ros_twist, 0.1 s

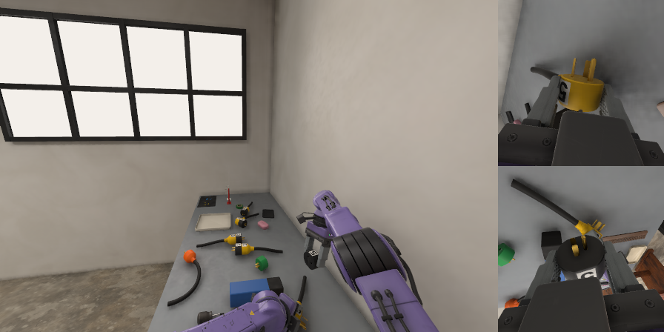R 575 -422 202, -15 30 -94, -99 -5 14, 59. L 523 -314 45, 31 -63 -71, -30 65 -70, 54. Base. Camera 139 -29 658, 93 -30 -20, -31 -95 0

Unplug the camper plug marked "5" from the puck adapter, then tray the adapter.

right_twist: {linear: {x: 0.000, y: 0.000, z: 0.000}, angular: {x: 0.00, y: 0.00, z: 0.00}}
right_gripper: {position: 0.049}
left_twist: {linear: {x: 0.000, y: 0.000, z: 0.000}, angular: {x: 0.00, y: 0.00, z: 0.00}}
left_gripper: {position: 0.045}
cmd_vel: {linear: {x: 0.000, y: 0.000}, angular: {z: 0.00}}
